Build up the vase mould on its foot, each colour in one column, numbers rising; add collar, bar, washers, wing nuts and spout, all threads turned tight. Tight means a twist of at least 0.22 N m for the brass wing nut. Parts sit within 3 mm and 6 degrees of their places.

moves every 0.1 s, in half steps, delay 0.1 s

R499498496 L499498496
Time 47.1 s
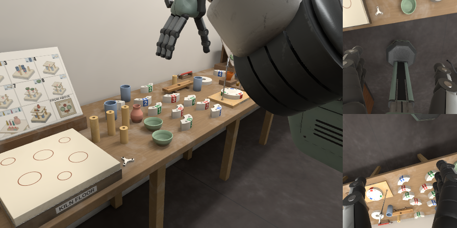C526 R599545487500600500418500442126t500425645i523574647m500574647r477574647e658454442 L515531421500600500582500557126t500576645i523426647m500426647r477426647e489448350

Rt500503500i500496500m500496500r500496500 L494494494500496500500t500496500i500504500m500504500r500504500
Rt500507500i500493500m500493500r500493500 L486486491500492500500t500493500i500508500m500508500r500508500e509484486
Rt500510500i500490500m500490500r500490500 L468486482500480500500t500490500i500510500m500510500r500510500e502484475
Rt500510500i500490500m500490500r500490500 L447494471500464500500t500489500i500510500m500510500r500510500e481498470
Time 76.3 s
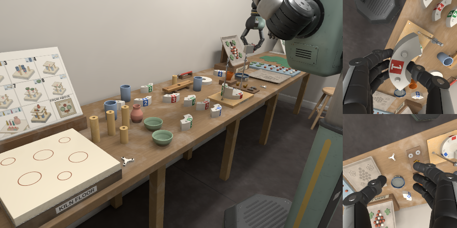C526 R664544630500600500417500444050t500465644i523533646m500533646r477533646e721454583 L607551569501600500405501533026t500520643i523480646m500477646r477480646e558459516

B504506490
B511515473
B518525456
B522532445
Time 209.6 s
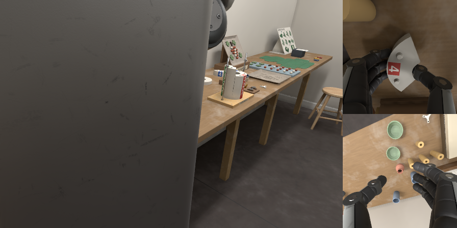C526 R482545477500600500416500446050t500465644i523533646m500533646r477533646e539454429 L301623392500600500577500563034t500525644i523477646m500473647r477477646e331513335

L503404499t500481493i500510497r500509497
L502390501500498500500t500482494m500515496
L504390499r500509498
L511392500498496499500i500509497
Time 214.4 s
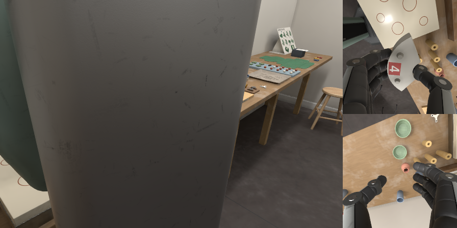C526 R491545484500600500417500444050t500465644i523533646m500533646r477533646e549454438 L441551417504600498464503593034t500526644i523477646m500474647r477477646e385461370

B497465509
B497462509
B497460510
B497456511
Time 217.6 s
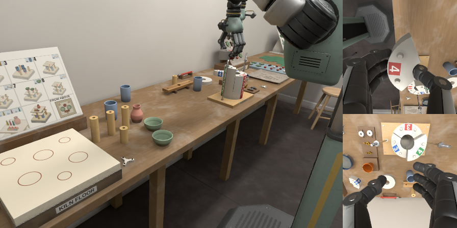C526 R595545606500600500442500419050t500465644i523533646m500533646r477533646e665454582 L571551526504600499434503575034t500526644i523477646m500474647r477477646e535461462

B496442514
B496444514
B496445513
B496447513
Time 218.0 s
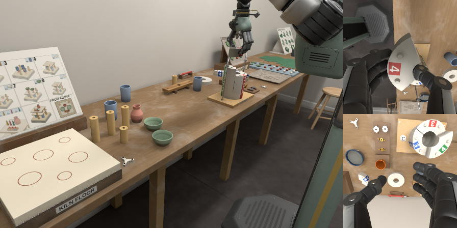C526 R605545623500600500445500416050t500465644i523533646m500533646r477533646e676454603 L585551543504600500431503572034t500526644i523477646m500474647r477477646e551461477

B496449513
B497452512
B497454511
B497458510
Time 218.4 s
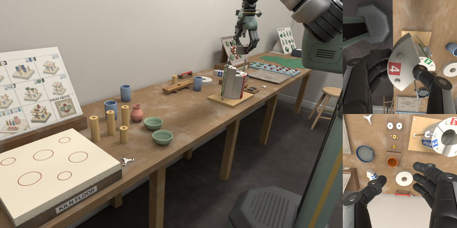C526 R613545639500600500449500414050t500465644i523533646m500533646r477533646e685454622 L596551558504600500428503570034t500526644i523477646m500474647r477477646e565461491

B497460510
B497463509
B497466509
B497469508
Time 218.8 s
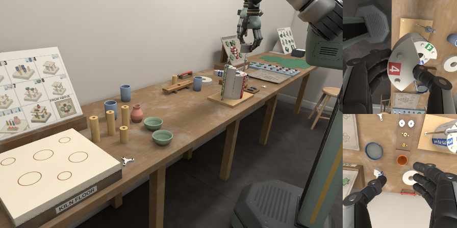C526 R619545652500600500451500413050t500465644i523533646m500533646r477533646e691454637 L604551570504600500426503567034t500526644i523477646m500474647r477477646e575461502

B498471507
B498474506
B499478505
B499481505
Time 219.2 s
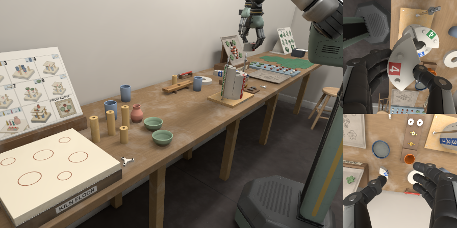C526 R623545661500600499453500412050t500465644i523533646m500533646r477533646e695454647 L610551579504600500425503566034t500526644i523477646m500474647r477477646e583461510

B499484504
B498487503
B499491502
B500494502
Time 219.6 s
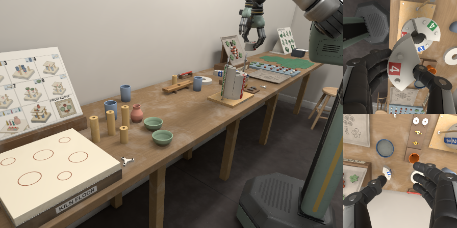C526 R625545667500600500454500411050t500465644i523533646m500533646r477533646e698454654 L613551585504600500424503565034t500526644i523477646m500474647r477477646e587461515

hold
hold
hold
hold
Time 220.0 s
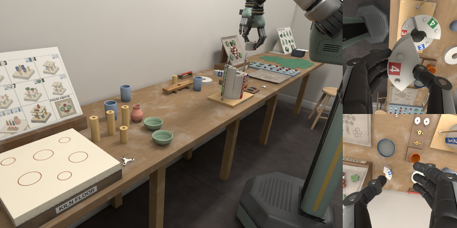C526 R625545668500600500455500411050t500465644i523533646m500533646r477533646e698454655 L614551586504600500424503565034t500526644i523477646m500474647r477477646e587461516

hold
hold
hold
hold
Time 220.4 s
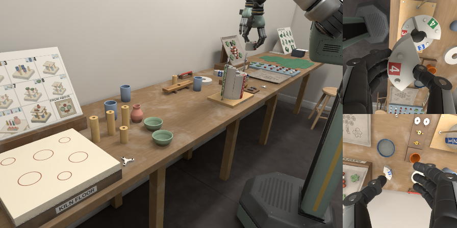C526 R626545668500600500455500411050t500465644i523533646m500533646r477533646e698454655 L614551586504600500424503565034t500526644i523477646m500474647r477477646e588461517

hold
L498496495
L496498494
L489522490500502500500
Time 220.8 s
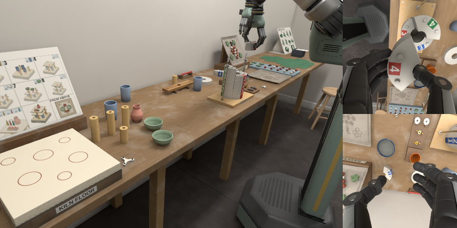C526 R625545668500600500455500411050t500465644i523533646m500533646r477533646e698454655 L614551586504600500424503565034t500526644i523477646m500474647r477477646e587461516

L482552485
L476576483500502500500
L476582485500502500500
L483566488
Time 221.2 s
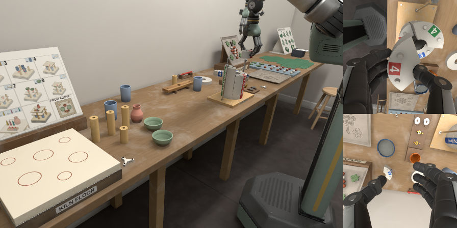C526 R626545668500600500455500411050t500465644i523533646m500533646r477533646e698454655 L609564583504600500425504566034t500526644i523477646m500474647r477477646e583467516

L491540490
L498516493
hold
hold
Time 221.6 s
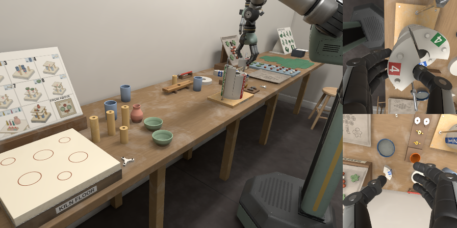C526 R626545668500600500455500411050t500465644i523533646m500533646r477533646e698454655 L607572582504600499425504566034t500526644i523477646m500474647r477477646e580473517

hold
hold
hold
L499498496
hold
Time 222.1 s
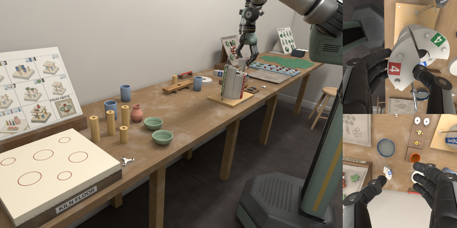C526 R625545668500600500455500411050t500465644i523533646m500533646r477533646e698454655 L607572582504600500425504566034t500526644i523477646m500474647r477477646e580473517

hold
hold
L502510501
L502526505
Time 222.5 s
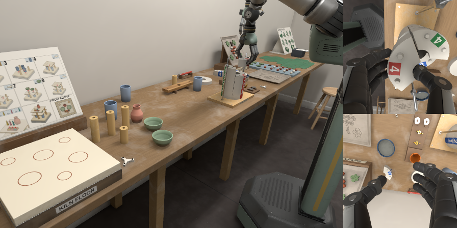C526 R626545668500600500455500411050t500465644i523533646m500533646r477533646e698454655 L607572582504600500425504566034t500526644i523477646m500474647r477477646e580473517

L501542503t500485495i500506499r500508497e499522521
L500550500
L498540499500500500500
L498528499
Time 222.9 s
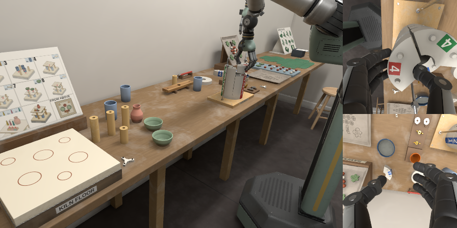C526 R626545668500600500455500411050t500465644i523533646m500533646r477533646e698454655 L607582583505600499425504566035t500526644i523477646m500474647r477478646e579478520

L499518497
L501514496
L503506499
L501502498
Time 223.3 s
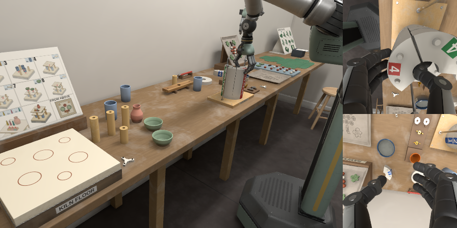C526 R626545668500600500455500411050t500465644i523533646m500533646r477533646e698454655 L606586583504600499425504566034t500526644i523477646m500474646r477478646e579481522

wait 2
Lt500492498i500504499m500507498r500504499
Lt500501500i500501500m500501500r500501500
Li500499500m500499500r500499500
Lt500501500
L501502498i500499500m500499500r500499500
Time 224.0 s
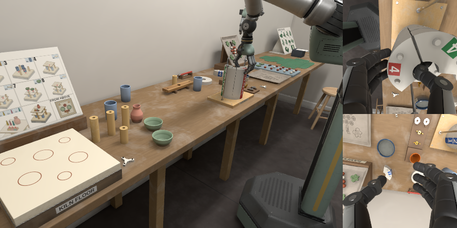C526 R626545668500600500455500411050t500465644i523533646m500533646r477533646e698454655 L606586583504600499425504566038t500527644i523476646m500472647r477476646e579481522

Lt500501500i500499500m500499500r500499500
Lt500505500i500494500m500495500r500494500
Lt500509500i500488500m500491500r500488500
Lt500509500
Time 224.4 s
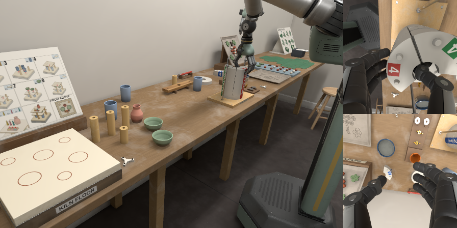C526 R626545668500600500455500411050t500465644i523533646m500533646r477533646e698454655 L606586583504600499425504566043t500530644i523472647m500469647r477473646e579481522

Li500493500m500496500
Lr500497501
hold
hold
Lt500501501
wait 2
L501482496
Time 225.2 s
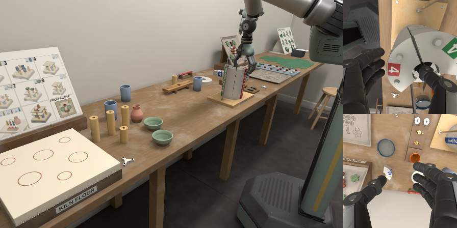C526 R626545668500600500455500411050t500465644i523533646m500533646r477533646e698454655 L606586583504600499425504566056t500538645i523463647m500464647r477463647e579481522

L501462496
L499434496
L496412492
L488400485e515440463
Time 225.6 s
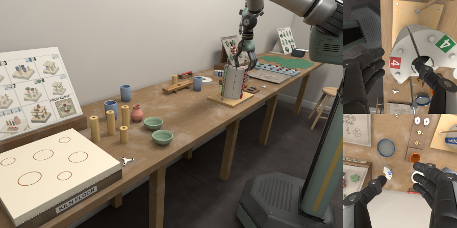C526 R625545668500600500455500411050t500465644i523533646m500533646r477533646e698454655 L606578583504600499425504566057t500538645i523463647m500464647r477463647e579477520

L479402476
L466408463
L454422450499500502500
L443442440e502466429
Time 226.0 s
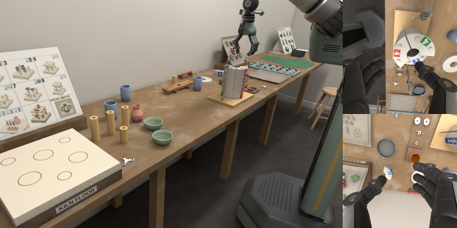C526 R626545668500600500455500411050t500465644i523533646m500533646r477533646e698454655 L601557578504600500425503566057t500538645i523463647m500464647r477463647e582465509

L433462430e509462425
L427482424499500502500e505474425
L429498424e495496430
L429510424499500502500e491510435
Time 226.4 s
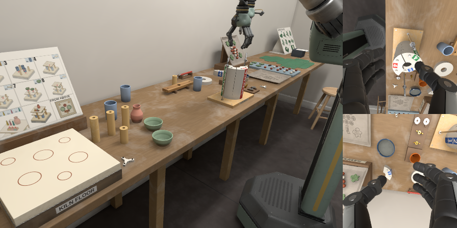C526 R626545668500600500455500411050t500465644i523533646m500533646r477533646e698454655 L587548564503600500425502566057t500538645i523463647m500464647r477463647e583457491

L429518424e490516439
L428520422499500504500e490518439
L427520424e493518442
L430520427501500503500e495520447
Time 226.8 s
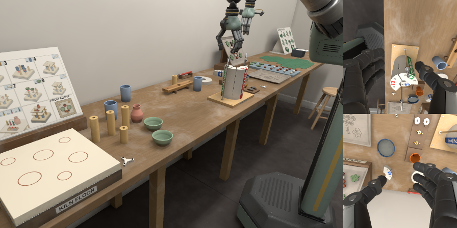C526 R625545668500600500455500411050t500465644i523533646m500533646r477533646e698454655 L571552548502600500425502566057t500538645i523463647m500464647r477463647e581460477

L435518431e497518454
L453512447
L472508465499500504500
L487504483
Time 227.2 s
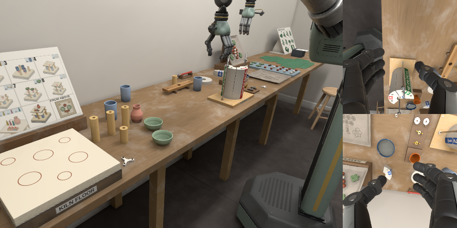C526 R625544668500600500455500411050t500465644i523533646m500533646r477533646e698454655 L557556534501600501425500566057t500538645i523463647m500464647r477463647e580464466

hold
hold
hold
hold
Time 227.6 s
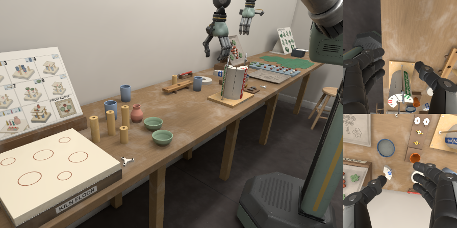C526 R626545668500600500455500411050t500465644i523533646m500533646r477533646e698454655 L555556532500600500425500566057t500538645i523463647m500464647r477463647e580464464

hold
hold
L504500501
hold
L503498499
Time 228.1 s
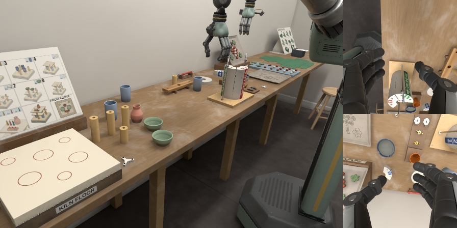C526 R625545668500600500455500411050t500465644i523533646m500533646r477533646e698454655 L555557532500600500425500566057t500538645i523463647m500464647r477463647e580464465

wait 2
R503498499
R504498501
R506496506501502503500
R509492510501504504500
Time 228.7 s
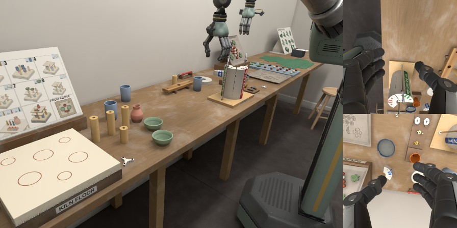C526 R626544668500600500455500411050t500465644i523533646m500533646r477533646e698454655 L556557532500600500425500566057t500538645i523463647m500464647r477463647e580464465

R512490515501506504500
R514490520501506504500
R517488523500506506500e520498498
R520486526502508507500e526498499
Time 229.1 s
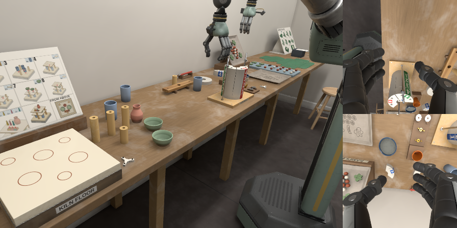C526 R627543671497600500452499412050t500465644i523533646m500533646r477533646e703455656 L556557532500600500425500566057t500538645i523463647m500464647r477463647e580464465

R524486529501510509500e531502502
R525486530500510511500e537506504
R529486533500512511500e539508503
R532488537500512511500e543512504
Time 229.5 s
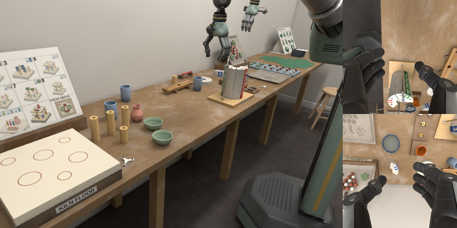C526 R632540678490600501446495416050t500465644i523533646m500533646r477533646e711455657 L555556532500600500425500566057t500538645i523463647m500464647r477463647e580464465

R532490537500512513500e545516505
R532492535497514514500e549520506
R533496533497514514500e549524506
R534500531497512514500e549528506
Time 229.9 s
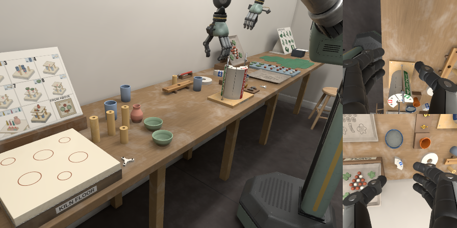C526 R638538687481598501439489422050t500465644i523533646m500533646r477533646e722459658 L556556532500600500425500566057t500538645i523463647m500464647r477463647e580464465

R532504530497512516500e549534506
R529508527494512517500e549540506
R524514521494510517500e546546508
R517518517494510517500e543552511
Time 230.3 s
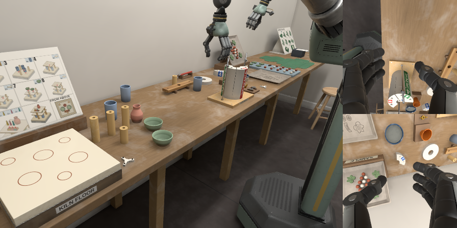C526 R645540693469595499434478428050t500465644i523533646m500533646r477533646e734467659 L556557532500600500425500566057t500538645i523463647m500464647r477463647e580465465

R511522512491508518500e537554511
R502526507491506518500
R493530502491506518500
R483530494490504518500e517568517
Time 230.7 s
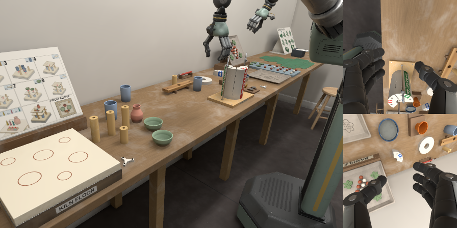C526 R647544697458590496433466434050t500465644i523533646m500533646r477533646e743479661 L556557532500600500425500566057t500538645i523463647m500464647r477463647e580465465

R473530486490500518500e508572520
R460530480491498518500e500572519
R452528475491496518500e487568519
R442524467491492518500e480566521
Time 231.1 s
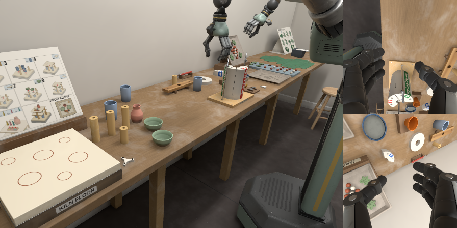C526 R640552695444582490439451438050t500465644i523533646m500533646r477533646e746494665 L556556533500600500425500566057t500538645i523463647m500464647r477463647e580465465

R431516461494490517500e469562523
R423512454494488517500
R417506447495486515500e452558523
R414498442497486514500e443546523
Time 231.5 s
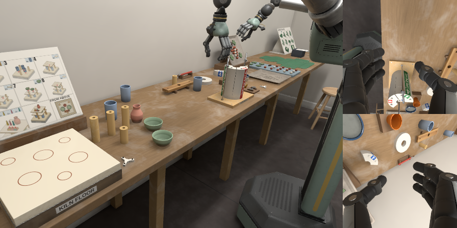C526 R624556687435573480451440437050t500465644i523533646m500533646r477533646e740507669 L556557532500600500425500566057t500538645i523463647m500464647r477463647e580465465

R412490435499484515500e440534521
R413484429502482513500e434524519
R411478427506480513500e426516518
R418476427507480509500e423504515
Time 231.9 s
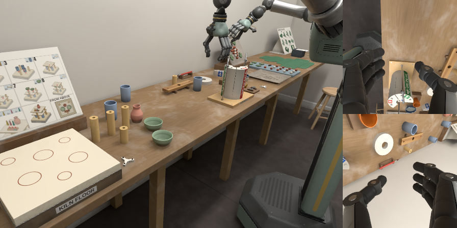C526 R605555673431566471466435432050t500465644i523533646m500533646r477533646e727515673 L556557532500600500425500566057t500538645i523463647m500464647r477463647e580465465

R424482427508478507500e419496514
R437492431509474503500e423484509
R452504439511472498500e421480506
R462512451515470495500e423472503
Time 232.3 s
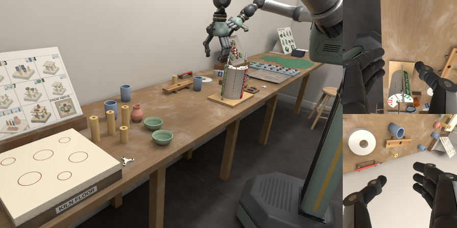C526 R588552658434565463481438424050t500465644i523533646m500533646r477533646e711514676 L555556532500600500425500566057t500538645i523463647m500464647r477463647e580464465

R470516460515470493500e427462498
R477514469518472491500e431456493
R484512480520474490500e436454490
R487506489521476488500e439446487
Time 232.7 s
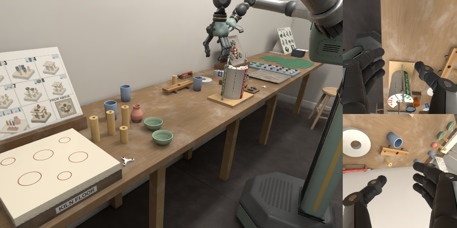C526 R581555649446573458496448415050t500465644i523533646m500533646r477533646e696506675 L555557532500600500425500566057t500538645i523463647m500464647r477463647e580464465

R492504497521480488500e443446482
R500502506524482485500e446444479
R510502514524488481500e450438474
R519502519522492478500e455440471
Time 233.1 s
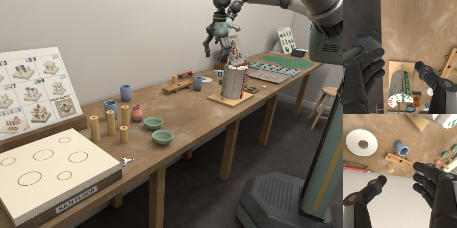C526 R579557649460584463507463407050t500465644i523533646m500533646r477533646e684495672 L555556532500600500425500566057t500538645i523463647m500464647r477463647e580464465

R526500524521496476500e457446470
R528494529519500475500e461444467
R529488531518502479500e467446467
R532482530517504481500e473452469
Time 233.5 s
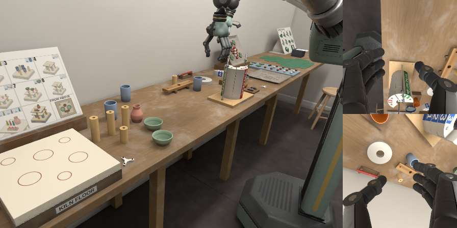C526 R583558654475593474506475403050t500465644i523533646m500533646r477533646e676482666 L555556532500600500425500566057t500538645i523463647m500464647r477463647e580464465

R532478530515504482500e475458470
R530476530514504484500e476462471
R528474529514506486500e480464472
R526474528513506488500e482468473
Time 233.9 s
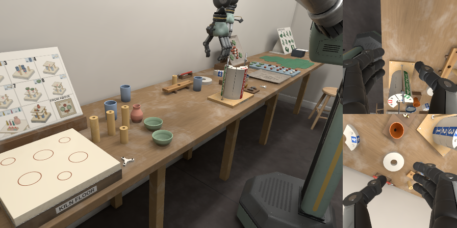C526 R590554661488598486500486401050t500465644i523533646m500533646r477533646e673472660 L556557532500600500425500566057t500538645i523463647m500464647r477463647e580464465

R523476525510506489500e485474476
R521476520509506493500e486478478
R517478517508506494500e490482481
R515482512506504494500e489486483
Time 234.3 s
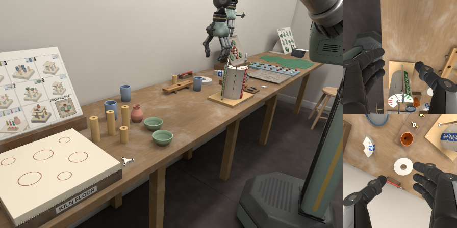C526 R596548668497600496494496400050t500465644i523533646m500533646r477533646e671465655 L555557532500600500425500566057t500538645i523463647m500464647r477463647e580464465

R511486510506502496500
R508492507503502497500
hold
hold
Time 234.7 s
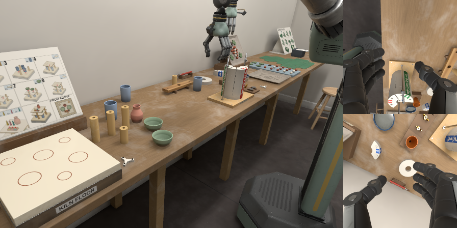C526 R598545671500600500491500400050t500465644i523533646m500533646r477533646e671463653 L555557532500600500425500566057t500538645i523463647m500464647r477463647e580464465

R503498499
hold
hold
R503498503t500496500i500504500m500504500r500504500
R506504513t500494500i500506500m500506500r500506500
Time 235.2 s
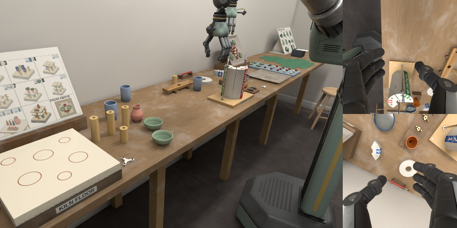C526 R598545671500600500491500400050t500465644i523533646m500533646r477533646e670463653 L556557532500600500425500566057t500538645i523463647m500464647r477463647e580464465

R510530527
R512560538
R515582548
R514588550501500503500
